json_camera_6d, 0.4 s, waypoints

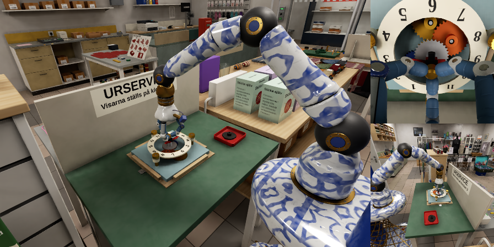R -67 55 837, 2 87 49, -97 14 -21, 12, tips 0 -15 132, 12 6 132, -11 7 132. Base. Camera 549, -2 -87 -49
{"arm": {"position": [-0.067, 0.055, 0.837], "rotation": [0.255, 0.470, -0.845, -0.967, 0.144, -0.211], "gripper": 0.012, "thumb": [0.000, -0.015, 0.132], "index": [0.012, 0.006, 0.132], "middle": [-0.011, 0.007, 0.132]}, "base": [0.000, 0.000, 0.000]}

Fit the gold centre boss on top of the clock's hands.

{"arm": {"position": [-0.067, 0.062, 0.842], "rotation": [0.254, 0.470, -0.845, -0.967, 0.144, -0.211], "gripper": 0.000, "thumb": [0.000, 0.003, 0.118], "index": [-0.013, -0.008, 0.108], "middle": [0.013, -0.007, 0.107]}, "base": [0.000, 0.000, 0.000]}
